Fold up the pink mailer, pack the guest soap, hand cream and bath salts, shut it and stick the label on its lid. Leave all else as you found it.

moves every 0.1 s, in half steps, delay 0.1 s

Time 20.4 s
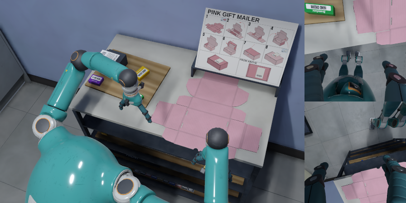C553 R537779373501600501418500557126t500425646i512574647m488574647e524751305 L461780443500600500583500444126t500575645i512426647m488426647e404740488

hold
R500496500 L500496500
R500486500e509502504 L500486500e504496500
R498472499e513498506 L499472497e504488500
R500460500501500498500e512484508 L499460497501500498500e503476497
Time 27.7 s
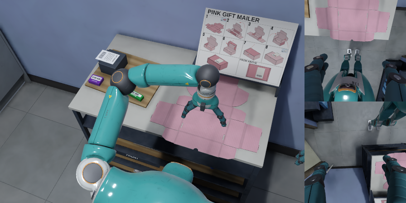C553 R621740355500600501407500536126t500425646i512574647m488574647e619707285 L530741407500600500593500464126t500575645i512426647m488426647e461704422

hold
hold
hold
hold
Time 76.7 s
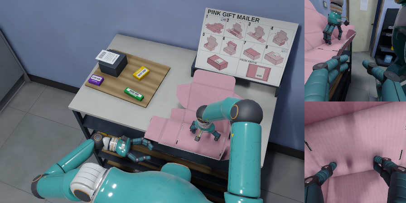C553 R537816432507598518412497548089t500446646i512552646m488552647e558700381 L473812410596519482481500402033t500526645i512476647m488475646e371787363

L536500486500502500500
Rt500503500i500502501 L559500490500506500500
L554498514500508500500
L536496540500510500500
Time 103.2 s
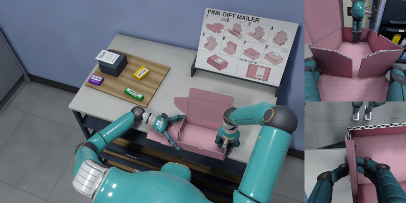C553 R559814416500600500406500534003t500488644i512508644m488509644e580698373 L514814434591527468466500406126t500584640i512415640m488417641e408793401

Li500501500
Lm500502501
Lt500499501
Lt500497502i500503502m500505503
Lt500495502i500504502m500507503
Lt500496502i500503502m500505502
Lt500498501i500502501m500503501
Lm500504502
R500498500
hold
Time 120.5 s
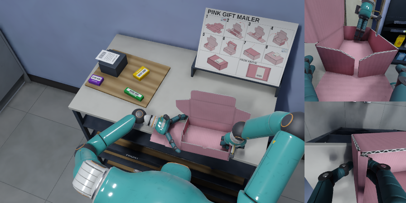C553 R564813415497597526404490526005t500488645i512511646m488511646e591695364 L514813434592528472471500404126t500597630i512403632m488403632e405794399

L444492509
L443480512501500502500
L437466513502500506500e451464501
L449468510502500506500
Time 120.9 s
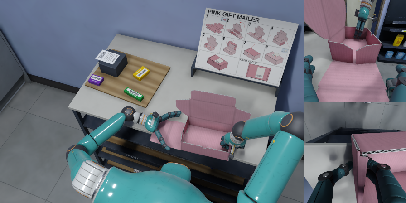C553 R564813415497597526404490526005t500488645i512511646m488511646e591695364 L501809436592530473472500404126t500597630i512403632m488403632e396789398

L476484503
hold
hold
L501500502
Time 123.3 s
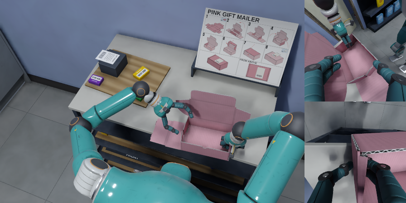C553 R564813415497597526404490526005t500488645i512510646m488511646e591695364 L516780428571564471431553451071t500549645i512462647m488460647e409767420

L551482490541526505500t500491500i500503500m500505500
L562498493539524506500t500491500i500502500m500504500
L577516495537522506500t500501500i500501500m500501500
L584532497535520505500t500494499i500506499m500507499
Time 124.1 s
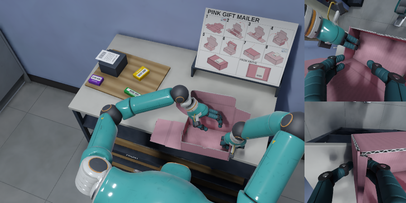C553 R564813415497597526404490526005t500488645i512510646m488511646e591695364 L549790427557581488419558507053t500536645i512467647m488466647e443762426

L549536497513506501500i500499500
L536534494
L527530492502500499500
L513520496
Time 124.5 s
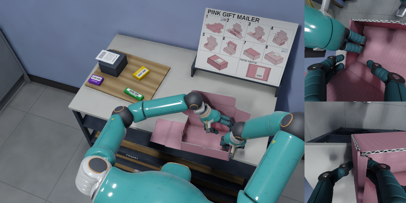C553 R564813415497597526404490526005t500488645i512510646m488511646e591695364 L557798426556582491419557513053t500536645i512466647m488466647e452764424

L504506499
hold
hold
L502508499
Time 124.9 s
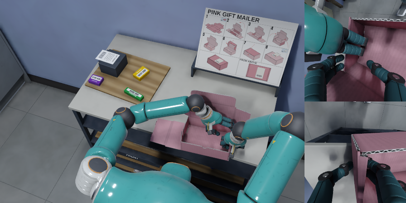C553 R564813415497597526404490526005t500488645i512510646m488511646e591695364 L558798426557582491419557513053t500536645i512466647m488466647e452764424

L504514499
L502516499
L500516500
L500516500
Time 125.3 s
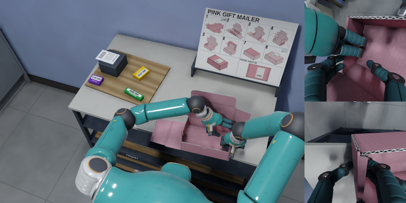C553 R564813415497597526404490526005t500488645i512511646m488511646e591695364 L558801426557582491419557513054t500536645i512465647m488465647e452766424

L500518500
L499520498i500502500
L498522499i500503500m500502500e498502501
L498522501i500504500m500503500
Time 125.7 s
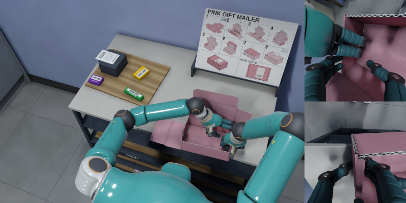C553 R564813415497597526404490526005t500488645i512510646m488510646e591696365 L559803425558581491420559513057t500536645i512462647m488462646e451767423

Li500506500m500505500
Li500507500m500507500
Li500508500
Li500509500m500508500
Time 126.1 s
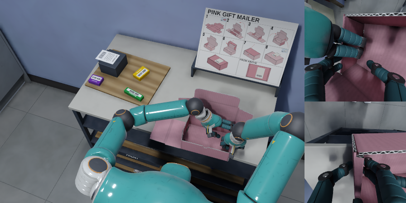C553 R563813415497597526404490526005t500488645i512510646m488510646e591696365 L559803426559580491421559513057t500536645i512461647m488462646e451767423

Li500510500m500509500
Rt500505498i500495498m500497499
Rt500502499i500498499m500499499 L494518502i500510499m500509500
Rt500499500i500501500m500501500 L492520502i500510499m500509501
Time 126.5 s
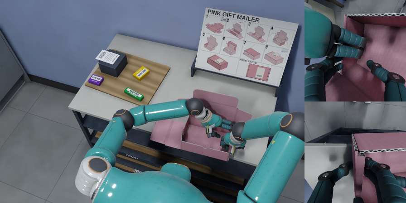C553 R563813415497597526404490526006t500487645i512511646m488510646e591695364 L558803425559580491421560513055t500536645i512464647m488464646e451767423

Rt500498500i500502500m500502500 Li500510499
Rt500497500i500503500m500503500 Lm500510500
Li500510499m500510500
Rt500499500i500502500 Li500511499m500511500
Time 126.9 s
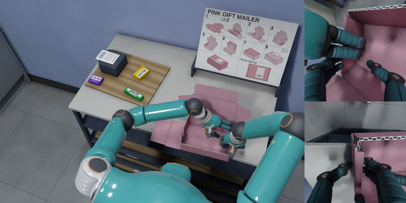C553 R563813415497596526404490526012t500484645i512513646m488513646e591695364 L558803425559580491421560513055t500536645i512464647m488463647e450767423

Ri500502500m500502500
Rt500499500 Li500511499
Li500511499m500511499
Ri500501500 Lm500512499
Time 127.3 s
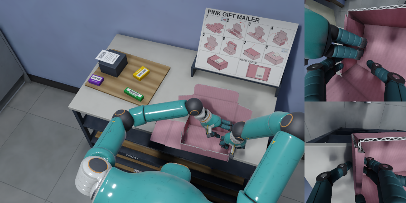C553 R563813415497597526404490526014t500483645i512515646m488515646e591695364 L558803425559580491421560513054t500536645i512465647m488464647e450767423

Li500511499
Li500511499
R501498502m500501500 Lm500512499
R501496504
hold
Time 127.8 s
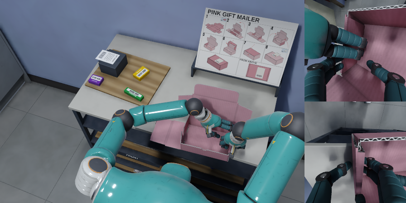C553 R563812415497597526404490526015t500483645i512516646m488516646e591695364 L558803425559580491421560513054t500536645i512465647m488464647e450767423

L495520504m500513499
Li500511499
hold
L495514504i500511498
L495506504m500513498
L495496504
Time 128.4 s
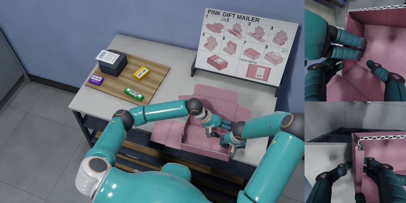C553 R564812415497597526404490526015t500483645i512516646m488516646e591695364 L558803425559580491421559513053t500536645i512466647m488465647e451766424

L495490504
L497484503
L498478501i500503500m500501500
L500480500i500494501m500492501
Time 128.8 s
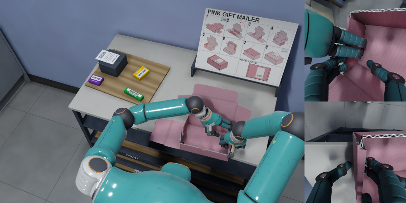C553 R563812416497596526404490526016t500483645i512516646m488516646e591695364 L558800426557582491419558513043t500536645i512475645m488476645e451764425

Ri500499500 Li500491501m500490501
Li500492501m500492501
Li500495501
hold
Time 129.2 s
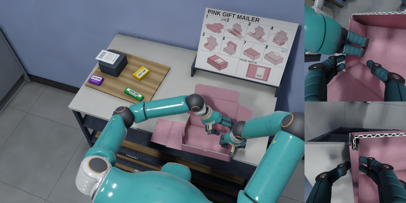C553 R564812415497596526404490526016t500483645i512517647m488516646e591695364 L558798426557582492419557513051t500536645i512467646m488467646e451763425

R499504496i500500501m500496500e512508497 L502504499
R500504494i500501500e530522489 L503506497500502500500
R502506493500502500500m500499501e543534484 L505508496
R502504493499502498500t500503499i500497499m500500499e548544480 L505506496500502500500
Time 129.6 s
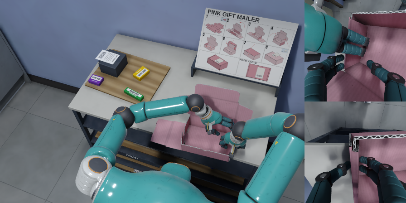C553 R564812415497596526404490526016t500482645i512517647m488515646e596699362 L558799426557582491419557513053t500536645i512466647m488466647e452764425

R502504493499502498500t500507497i500494498m500497498e546546479 L503506497
R503504495499504498500t500509497i500492498m500494498e538542481 L503508497
Re525532487 L503506497500502500500
R499502498m500495499
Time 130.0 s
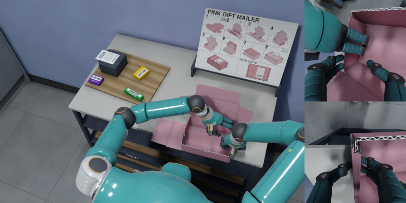C553 R564813414499597526405492529008t500487644i512513646m488513645e605707358 L559800425556582491419557514053t500536645i512466647m488466647e453764424

Ri500496499m500495499
Rt500504499i500496499 L500502500
L500504500
Rt500505499 L500508500
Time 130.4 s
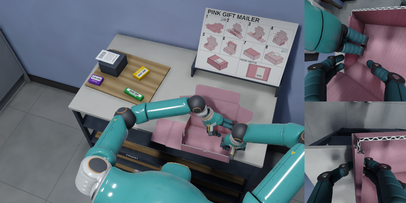C553 R564813413499597526405492529006t500488644i512511646m488511646e605708358 L559800425556582490419557515053t500536645i512466647m488466647e453764424

Ri500496499m500495498 L500512500
L498514501
Rt500506498i500495499 L498514501
L498514501
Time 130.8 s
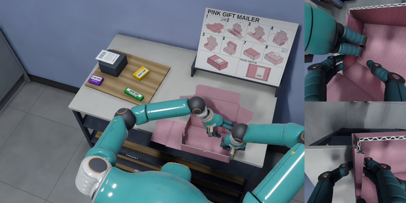C553 R564813413499597526405492529005t500488644i512511646m488511646e605708357 L559802425557582490420557515053t500536645i512466647m488465647e452765423

Rm500494498 L498514501
Li500501500
Lm500503500
Li500503500
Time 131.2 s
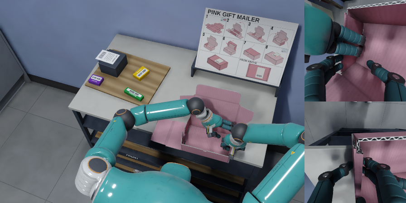C553 R564813413499597526405492529005t500488645i512511646m488510646e605708358 L559803425558581490420558515055t500536645i512464647m488463647e452766423

Lm500504500
Rt500503499i500498499m500497499 L500512500m500505500
Rt500499500i500499500m500499500 Li500504500
Rt500498500i500502500m500502500 L500514500m500506500
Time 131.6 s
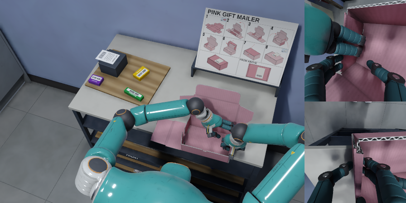C553 R564813413499597526405492529006t500488645i512511646m488511646e605708358 L559803425558581490420559515055t500536645i512464646m488463647e452766423

Rt500498500i500503500m500503500 Lm500507500
Ri500502500m500502500 L498516501i500505500
L498518501m500508500
L498522501
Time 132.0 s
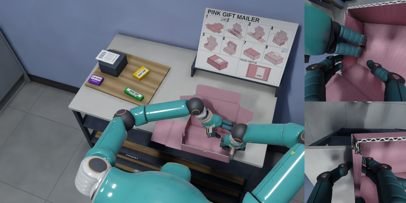C553 R564813413499597526405492529011t500485645i512514647m488514646e605708358 L559803425558581490421559515056t500536645i512464646m488462647e451767423

L498524501i500506500m500509499
L497526503i500507500m500510499
L497530503m500511499
L496530501i500509500m500512499
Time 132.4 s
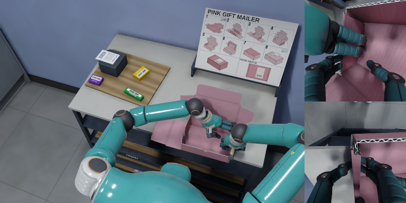C553 R564813413499597526405492529011t500485645i512514647m488514646e605708358 L559803425559580490422560515057t500536645i512462646m488461647e451767423

Ri500499499 Lm500514499
Li500511500
Lm500516499
Li500512500
Li500513500m500517498
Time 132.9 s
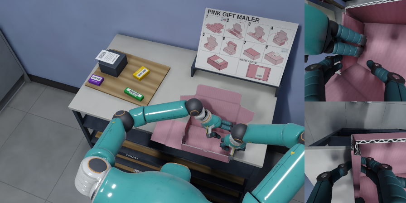C553 R564813413499597526405492529011t500485645i512514646m488514646e605708358 L559804425560579490422561515057t500536645i512462646m488461647e450768423

Lm500518498
Rt500504500i500501500m500496500 Li500513500m500518498
L496526501i500513500m500518498
Rt500499500m500501500 Li500513500m500519498
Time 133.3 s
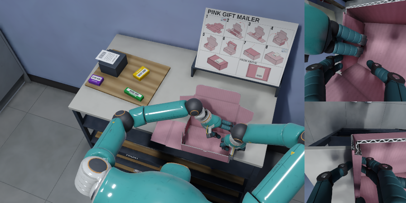C553 R564813413499597526405492529010t500486645i512515646m488513647e605708358 L559803425560579490422561515055t500536645i512464646m488463647e450768423

Rt500507496i500493498m500494497 Li500513500
Rt500516492i500486495m500486494 L494528502m500518497
Rt500522489i500482493m500481492 Li500513499m500518497
Ri500485493m500483492
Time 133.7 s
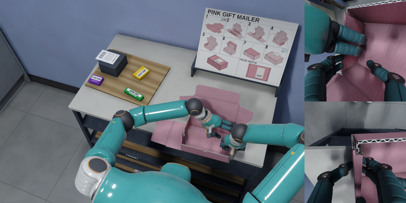C553 R564813413499597526405492529004t500489644i512511645m488510645e605708358 L559803425560579490422561515054t500536645i512465647m488464647e451767423

Ri500486494m500484493 Lm500519496
hold
hold
Lm500519496
R499498502
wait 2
Rt500515493i500490496m500488495 Lm500519496
Rt500511495i500492497m500491496 L492532502
Rt500509496i500494498m500493497
Rt500507497i500496499m500494498
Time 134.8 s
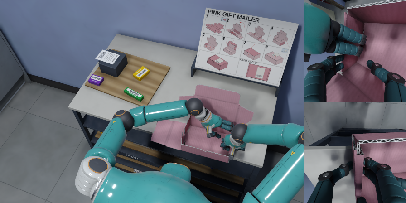C553 R564813413499597526405492529004t500489644i512511645m488510646e605708358 L559803425560579490422561515053t500536645i512466647m488465647e451767423

Rt500506498i500497499m500495498 L492532502499498511500
Rt500505498i500498499m500496498
Rt500505498 Li500511499
Rt500505498i500499499m500497498
Rt500503499m500498499 Lm500520495
